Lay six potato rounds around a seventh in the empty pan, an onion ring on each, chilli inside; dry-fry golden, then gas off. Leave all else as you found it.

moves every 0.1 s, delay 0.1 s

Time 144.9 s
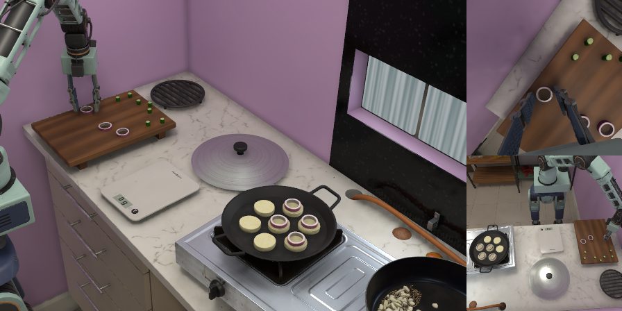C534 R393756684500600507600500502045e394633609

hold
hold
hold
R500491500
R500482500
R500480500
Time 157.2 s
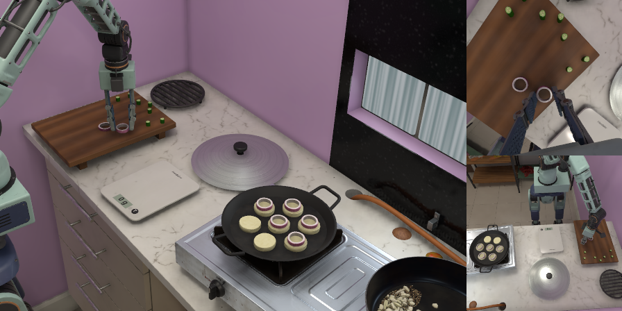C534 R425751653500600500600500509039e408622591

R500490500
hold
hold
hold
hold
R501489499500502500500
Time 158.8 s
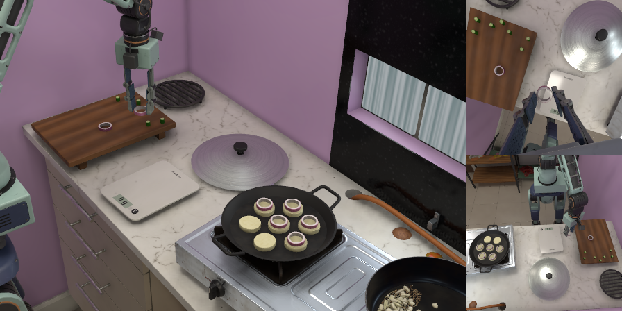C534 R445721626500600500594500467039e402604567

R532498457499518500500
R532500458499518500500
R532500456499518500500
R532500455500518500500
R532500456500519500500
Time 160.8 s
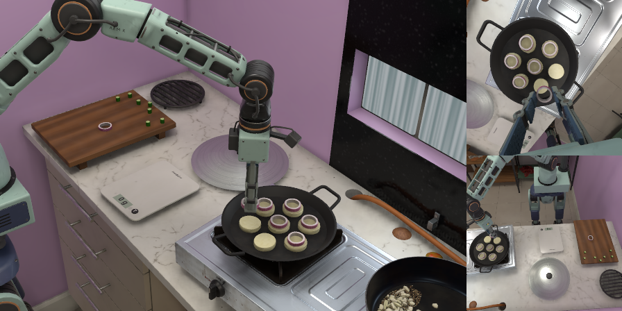C534 R515721528499600500494500400039e432619538

R518513475
R510512487
R504509495
R501505499
hold
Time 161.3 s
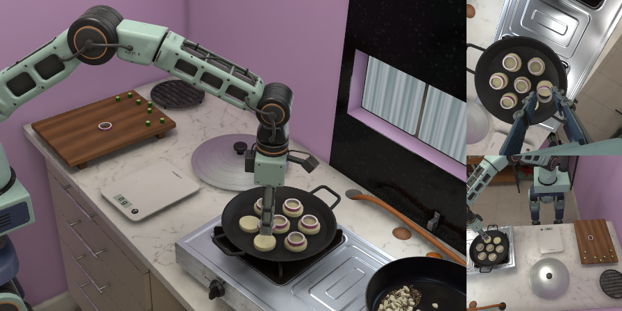C534 R521727519500600500489500401039e439628533

hold
hold
hold
R500508500
R500515501
R499519501
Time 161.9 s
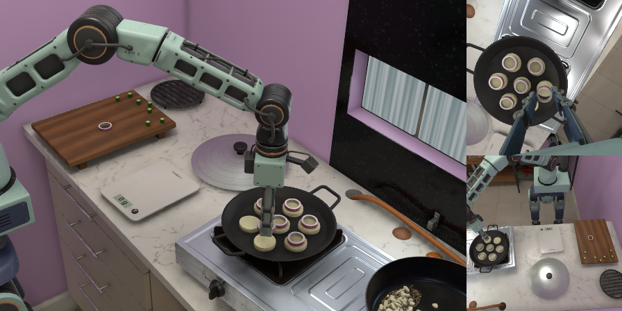C534 R521728519500600500489500401039e440629533

R499517500
R500512500
R500506500500501500507
R500502500
R500501500
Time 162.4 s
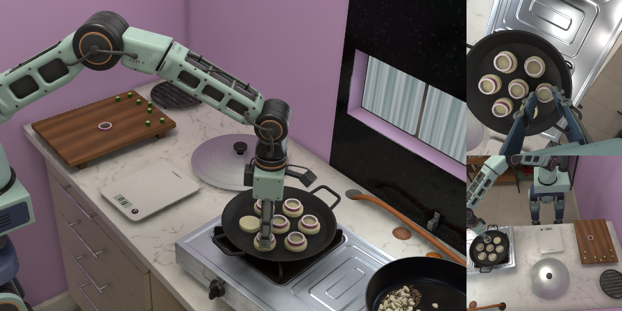C534 R521736519500600500488500401041e441631533

hold
hold
hold
R500490500
R498481502
R492474510500499500500
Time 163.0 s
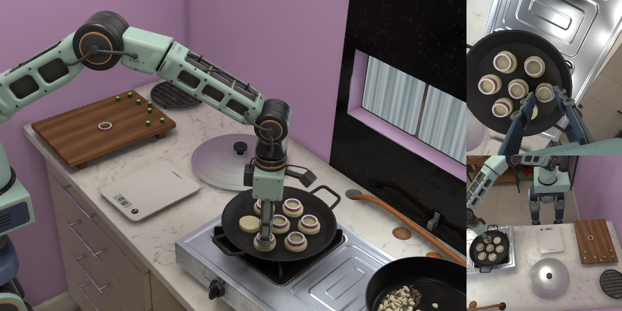C534 R521734519500600500488500401046e441631533

R484472520500498500505
R476476530500496500500
R471484537500495501500
R468490542500493501500
R467495543500492500500
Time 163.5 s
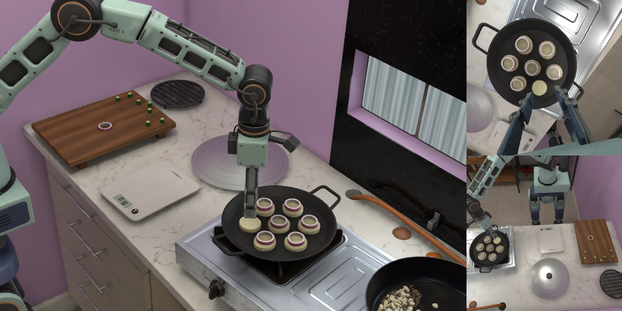C534 R511722532500600500493500400051e430618539

R466498542500492501500
R467499541500492501500
R467500542500491501500
R467500542500491501500
R467500543500490501500
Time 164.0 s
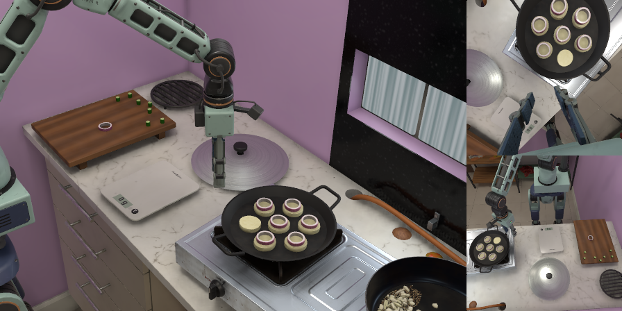C534 R493720555500600499509499400051e417607547

R468500541500490500500
R467500542501490500500
R467500541501490501500
R467500542500490501500
R467500542500490501500
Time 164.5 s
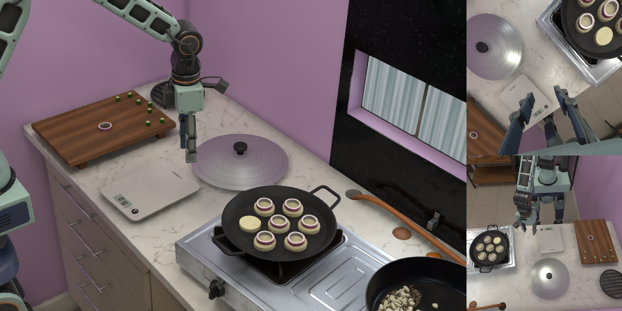C534 R475721579500600500528500404051e406602553

R467500542500489501500
R468500541500489500500
R467500542501490500500
R466499543501490501500
R467500542500489501500
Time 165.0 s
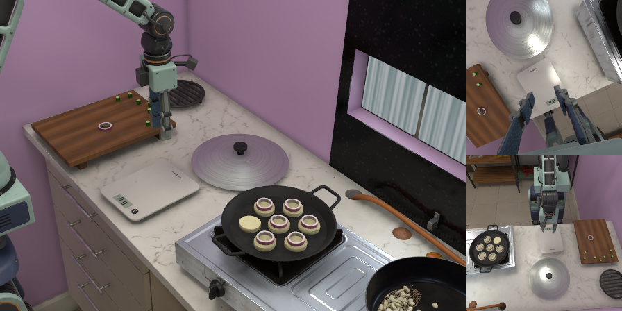C534 R457721602500600500546499411051e399600559

R467500542500489500500
R467500541501491500500
R467500541501491500500
R467502543500490501500
R467504543500490501500
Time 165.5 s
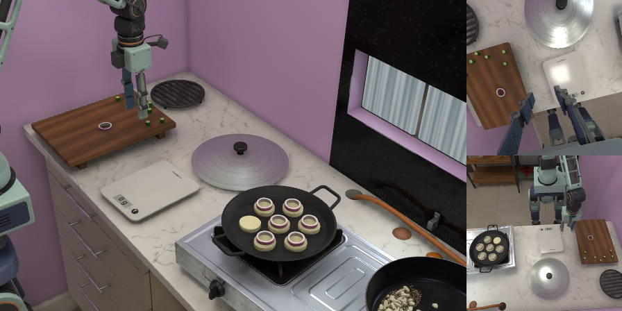C534 R439720625500600500563499422051e395601567

R468507541501491500500
R468510540501492500500
R469516540501492500500
R471523538501492500500
R475531532501493500500
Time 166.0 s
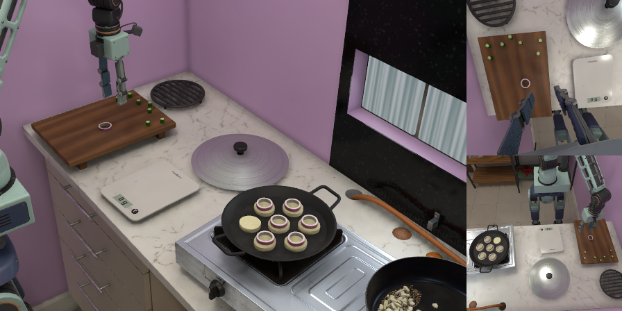C534 R421726649500600499575500434051e395607580

R479536526501494501500e506523528
R487536517e507521522
R494531509501499500500e505515516
R498521502
R499512500
